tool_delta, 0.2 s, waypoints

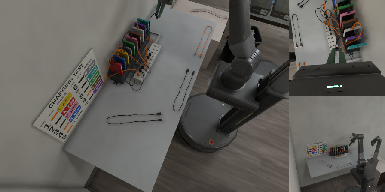R 85 754 948, -29 85 -44, -83 1 56, 11. Base. Camera 991, 0 89 46, 100 0 0

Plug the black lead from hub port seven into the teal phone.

R490528518509521487489 B500500500
